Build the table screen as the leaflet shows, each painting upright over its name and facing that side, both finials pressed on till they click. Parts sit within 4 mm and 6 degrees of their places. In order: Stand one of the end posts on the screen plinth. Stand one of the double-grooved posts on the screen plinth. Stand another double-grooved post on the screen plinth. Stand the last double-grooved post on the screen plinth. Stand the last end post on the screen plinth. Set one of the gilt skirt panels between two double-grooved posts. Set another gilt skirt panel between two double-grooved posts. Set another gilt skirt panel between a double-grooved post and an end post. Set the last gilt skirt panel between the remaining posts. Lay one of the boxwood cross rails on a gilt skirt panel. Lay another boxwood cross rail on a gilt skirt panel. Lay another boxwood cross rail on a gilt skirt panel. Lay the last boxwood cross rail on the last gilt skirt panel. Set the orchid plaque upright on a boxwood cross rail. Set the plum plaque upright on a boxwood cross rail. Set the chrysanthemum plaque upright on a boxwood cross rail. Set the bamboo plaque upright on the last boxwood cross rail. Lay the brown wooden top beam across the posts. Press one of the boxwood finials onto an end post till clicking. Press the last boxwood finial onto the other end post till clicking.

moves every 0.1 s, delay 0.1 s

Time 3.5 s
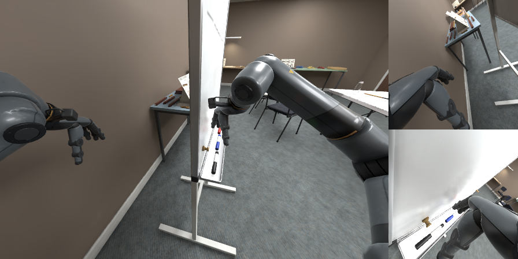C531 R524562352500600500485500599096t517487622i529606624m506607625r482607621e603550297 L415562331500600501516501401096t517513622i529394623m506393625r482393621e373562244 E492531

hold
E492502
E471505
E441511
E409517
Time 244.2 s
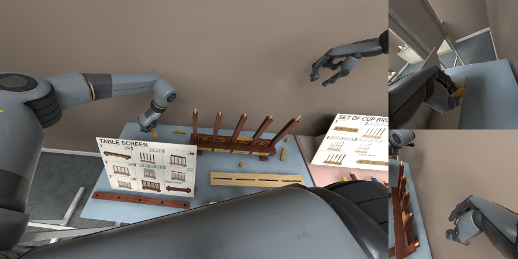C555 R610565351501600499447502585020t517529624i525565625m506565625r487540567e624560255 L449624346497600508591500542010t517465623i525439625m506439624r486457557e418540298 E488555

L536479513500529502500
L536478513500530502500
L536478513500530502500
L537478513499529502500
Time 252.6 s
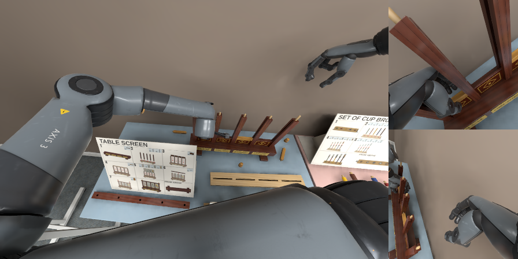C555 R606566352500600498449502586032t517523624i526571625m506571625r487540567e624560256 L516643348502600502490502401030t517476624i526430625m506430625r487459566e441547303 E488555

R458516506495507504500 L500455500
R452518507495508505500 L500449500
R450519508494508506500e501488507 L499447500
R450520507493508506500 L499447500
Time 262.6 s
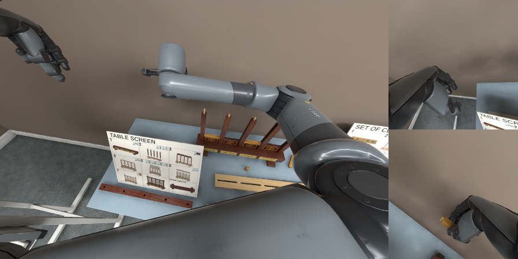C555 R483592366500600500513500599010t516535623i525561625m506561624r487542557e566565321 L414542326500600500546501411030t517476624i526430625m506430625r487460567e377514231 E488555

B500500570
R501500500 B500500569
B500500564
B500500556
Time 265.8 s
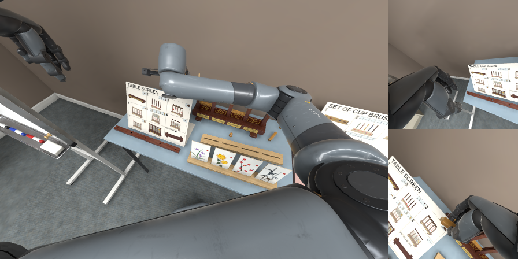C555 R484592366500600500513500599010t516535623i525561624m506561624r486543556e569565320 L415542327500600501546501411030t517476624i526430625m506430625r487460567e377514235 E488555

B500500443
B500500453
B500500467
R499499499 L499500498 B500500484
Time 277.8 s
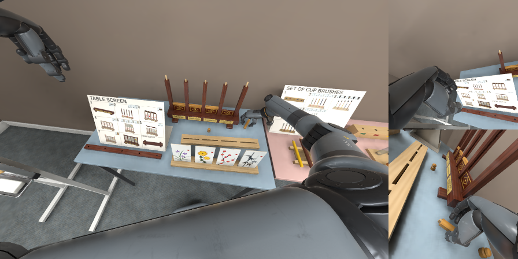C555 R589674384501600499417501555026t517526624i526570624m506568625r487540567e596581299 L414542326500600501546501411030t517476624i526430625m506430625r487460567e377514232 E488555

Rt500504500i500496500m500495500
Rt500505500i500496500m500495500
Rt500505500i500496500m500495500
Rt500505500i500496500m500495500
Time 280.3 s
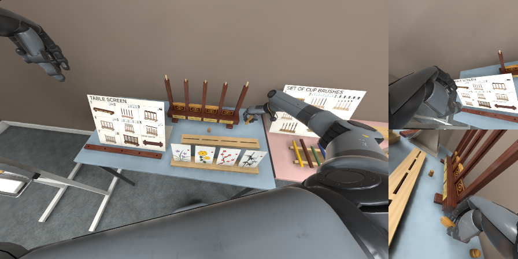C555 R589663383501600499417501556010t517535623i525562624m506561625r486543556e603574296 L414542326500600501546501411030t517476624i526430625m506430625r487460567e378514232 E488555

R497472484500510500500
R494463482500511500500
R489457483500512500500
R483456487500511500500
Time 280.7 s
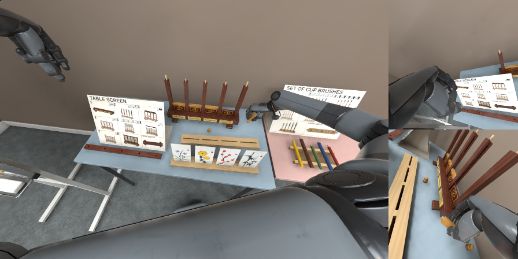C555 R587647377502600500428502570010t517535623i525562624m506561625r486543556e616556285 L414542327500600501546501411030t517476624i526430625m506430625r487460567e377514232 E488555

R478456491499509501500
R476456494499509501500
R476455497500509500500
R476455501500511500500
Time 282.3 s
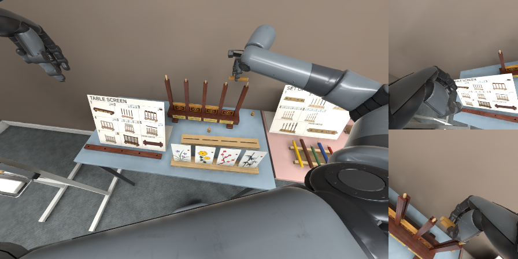C555 R552593397502600499507501600010t517535623i525562624m506561625r486543556e606549300 L414542326500600501546501411030t517476624i526430625m506430625r487460567e378514231 E488555

hold
hold
R500501500
hold
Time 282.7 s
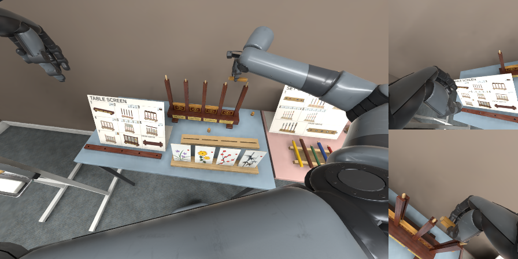C555 R552594398502600499508501600010t517535623i525562624m506561625r486543556e605550302 L414542326500600501546501411030t517476624i526430625m506430625r487460567e377514232 E488555

hold
R500500499
hold
hold
hold
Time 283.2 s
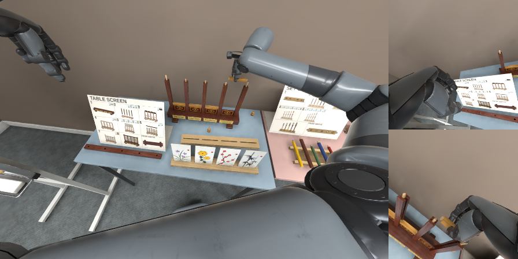C555 R552594397502600499508500600010t517535623i525562624m506561625r486543556e606550301 L414542326500600501546501411030t517476624i526430625m506430625r487460567e377514232 E488555

hold
R500500500500500499500
R500502500500500498500
R499504500500500497500
R499505500500500496500
R499505501500500496500
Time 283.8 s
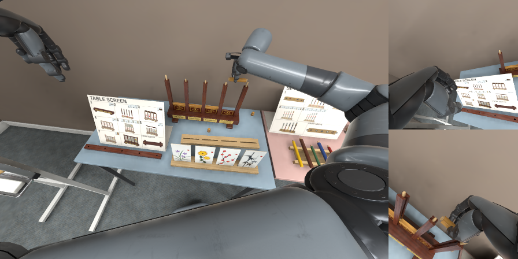C555 R552595398505600499508500600010t517535623i525562624m506561625r486543556e605551302 L414542326500600501546501411030t517476624i526430625m506430625r487460567e377514232 E488555

R499505501500500497500
R500505500499500497500t505531486m500481489
R500506500499500496500
R499505500500500495500
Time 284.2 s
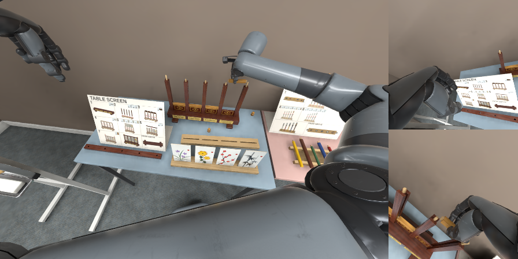C555 R552598398511599498508501600010t517535623i525562624m506560624r486543556e603552304 L414542326500600501546501411030t517476624i526430625m506430625r487460567e377514232 E488555

R499504500500500495500
R500504500
R500505500500500499500
R500505500
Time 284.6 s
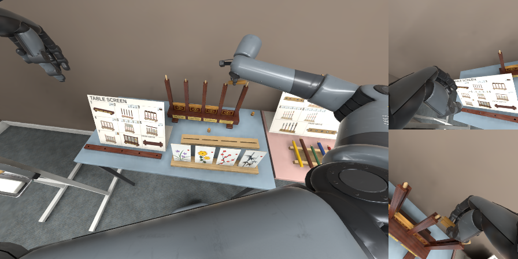C555 R552600398516599498508500600010t517535623i525562624m506560624r486543556e602553305 L414542326500600501546501411030t517476624i526430625m506430625r487460567e378514232 E488555

R499505500
R498505500
R497504500
R498504500
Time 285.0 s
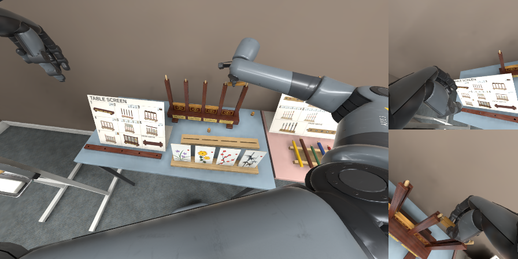C555 R551602398516599498508500600010t517535623i525562624m506560624r486543556e601554305 L414542326500600501546501411030t517476624i526430625m506430625r487460567e377514232 E488555

R499505500
R500506500
R501505499500500501500
R501505499500500503500
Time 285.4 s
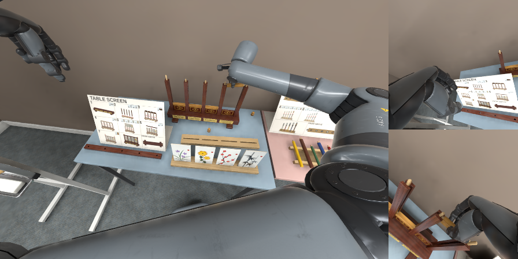C555 R551604398516599498508500600010t517535623i525562624m506560624r486543556e601555305 L414542326500600501546501411030t517476624i526430625m506430625r487460567e377514232 E488555

R502503500500500505500
R502502500
hold
hold
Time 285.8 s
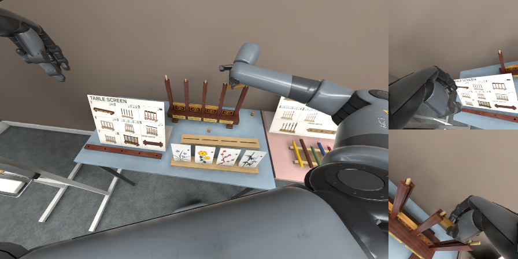C555 R551606398512599498508501600010t518535623i525562624m506559623r486543556e602555304 L414542327500600501546501411030t517476624i526430625m506430625r487460567e377514232 E488555

R501504500501500503500t503532486m500483492
R502509499502500506500e507499493
R504519499502500508500
R504528499501500508500
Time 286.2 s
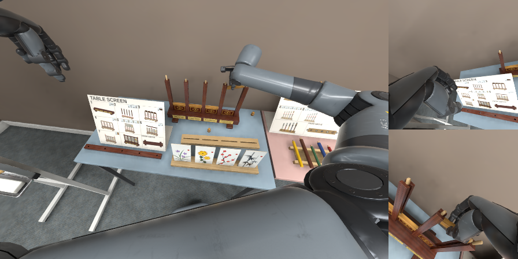C555 R551608398506600500508500600009t517535624i525562624m506559624r486543556e605556302 L414542326500600501546501411030t517476624i526430625m506430625r487460567e378514232 E488555

R503536500501500505500
R500542501501500502500
R499545500
R500545500
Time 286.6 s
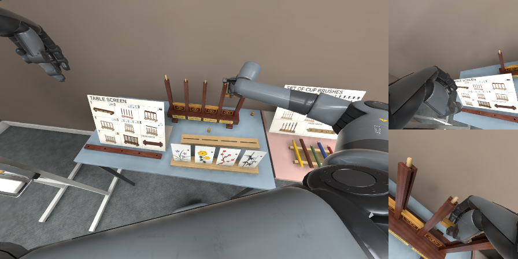C555 R552625398500600501508499600010t517534624i525562624m506559624r486543556e603564301 L414542326500600501546501411030t517476624i526430625m506430625r487460567e377514232 E488555

R500543499e493517500
R500540499
R501532500
R501523500t502525490i499488496m500487494
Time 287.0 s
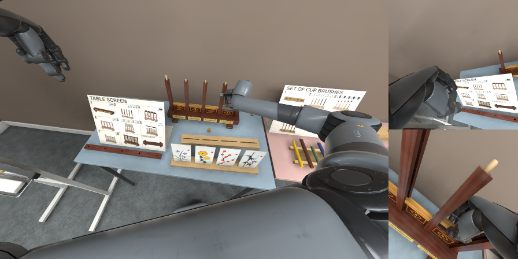C555 R552644397500600501507499600010t517534624i525562624m506559624r486543556e600572301 L414542327500600501546501411030t517476624i526430625m506430625r487460567e378514232 E488555

R501512500t500509498i500496499m500495499
R502506499t500499500i500501500m500501500
Rt500499500
Rt500499499i500502500m500502499
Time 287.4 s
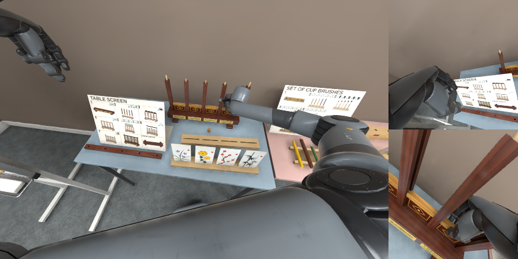C555 R552648397500600501507499600013t517533624i525563624m506561624r486543556e599574301 L414542327500600501546501411030t517476624i526430625m506430625r487460567e378514232 E488555

Rt500498500i500502500m500502500
Rt500494500i501506500m500506500r500499502
Rt500490499i501508500m500508500r500499505
Rt500493499i501506500m500506500r500498506
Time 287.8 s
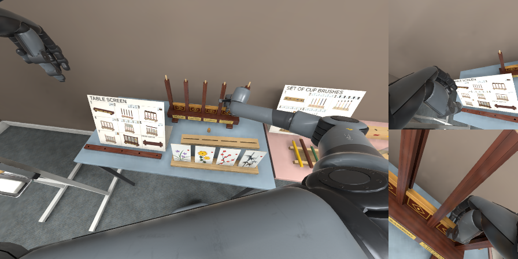C555 R552649397500600501508499600021t517529624i525567624m506565624r487542557e599574300 L414542326500600501546501411030t517476624i526430625m506430625r487460567e377514232 E488555

Rt500496500i500502501r500498506
Ri500499500r500499505
R498500501r500500504
Rt500501500
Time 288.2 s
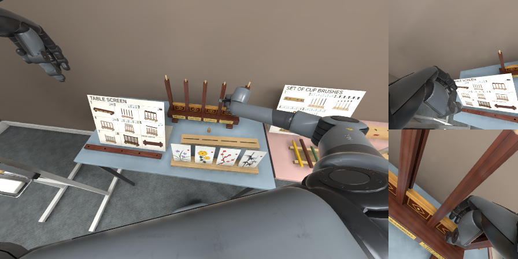C555 R552649397500600501508499600031t517523624i526570625m506570624r487540565e599574301 L414542326500600501546501411030t517476624i526430625m506430625r487460567e377514232 E488555

hold
R501500500
hold
hold
R499495500 L505505500t500497500i500503500m500501500
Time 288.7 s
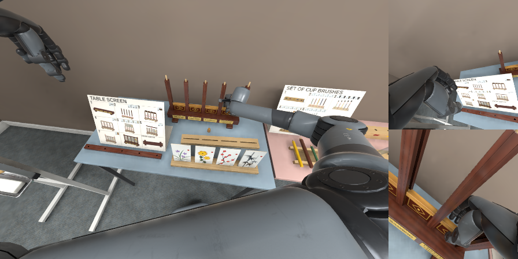C555 R552649398500600501508499600030t517523624i526570624m506570624r487540566e599574301 L414542326500600501546501411030t517476624i526430625m506430625r487460567e377514232 E488555

R499489499 L510512500t500493499i500504499m500503499r500500498
R498479496 L518521500t500499500i500501500m500501500r500499500
R498471491 L525529499500501500500r500500501
R498466483 L529535498i500499500r500500501
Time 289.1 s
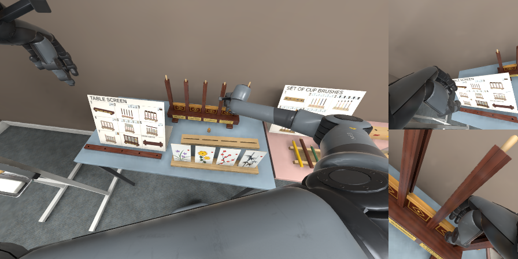C555 R551642396500600501508499600030t517523624i526570624m506570624r487540566e602570300 L420549327500600501546501411024t517473623i525432625m506432624r487460566e378515235 E488555

R497463476 L532538499500502500500
R498460472500499500500e520471487 L533539499500503500500
R500460470500497500500 L533540498499503500500
R506462472502493502500 L533539499499503499500e507502531
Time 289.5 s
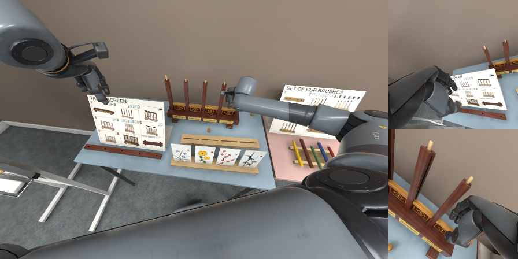C555 R550625386500600502507498600030t517523624i526570624m506570624r487540566e611558293 L434566326499600500543500410027t517475624i525432624m506431625r487460567e379516246 E488555

R514464474503488503500 L533539499500504499500e509503532
R520467472505482504500 L534539498500505500500
R523471469507478505500 L533538498499505500500
R520476468508478506500 L530535498499505500500
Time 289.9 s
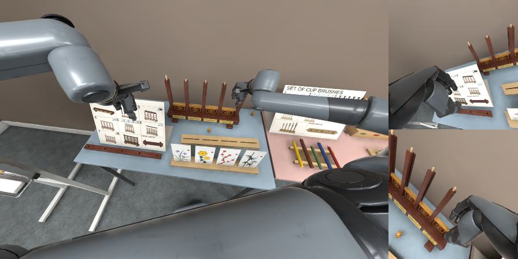C555 R555611375496600507490492599030t517523624i526570624m506570624r487540566e618542281 L447582326500600499538499408027t517475624i525432624m506431625r487460567e382517257 E488555

R515479468507479505500 L526532499499506499500
R512480470506479505500 L524531500499506499500
R512478474505479505500 L524531500499506499500
R514476478505480505500 L527532500499507500500
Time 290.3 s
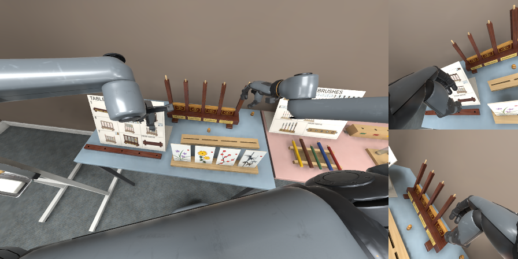C555 R562601363485598516460479589030t517524624i526570624m506570624r487540566e617517265 L460597326500600497530497405027t517475624i525432624m506431625r487460567e387523272 E488555

R517470486507478506500 L530534499498510500500e518515526
R518461496508475507500 L532537499497513499500e520518525
R517457503508474506500 L531536500497516499500
R516458507508475506500 L527533500496518499500
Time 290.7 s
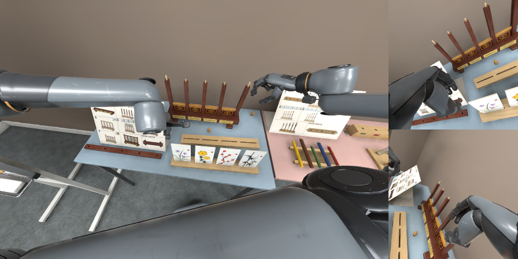C555 R569585357469593519432465564030t517524624i526570624m506570624r487540566e615511257 L474614326500600492512493401027t517475624i525432624m506431625r487460567e397533286 E488555

R513461511508476506500 L520525500497515499500
R511466513507478505500 L513516500498510499500
R509476511505483504500 L506507500499505499500
R506485508503490503500
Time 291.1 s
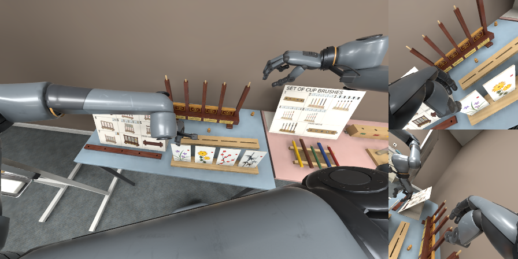C555 R574569361456589516418454534030t517524624i526570624m506570624r487540566e618518265 L483624325498599488493488401027t517475624i525432624m506431625r487460567e401538289 E488555

R502492505501495501500
hold
hold
hold
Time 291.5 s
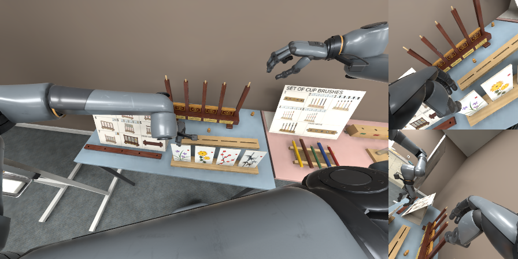C555 R574566363454588514417452528030t517524624i526570624m506570624r487540566e618521267 L483624326499599488493488401027t517475624i525432624m506431625r487460567e401538289 E488555

R501500500
hold
hold
L500500500
R499501500501500500500t500502500i500499500m500499500
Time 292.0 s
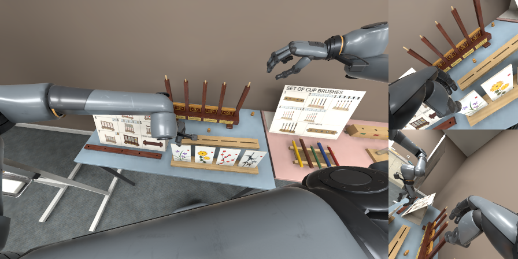C555 R575566363454588514417452528030t517524624i526570624m506570624r487540566e618521267 L483624326499599488493488401027t517475624i525432624m506431625r487460567e401538289 E488555

R498506502502498498500t500503499m500500501
R496514504503495494500t500510498i500496499m500497499r500500498
R493526506507492490500t500504500i500497500m500497500r500500501
R491536509511489486500i500497500m500495500r500500501
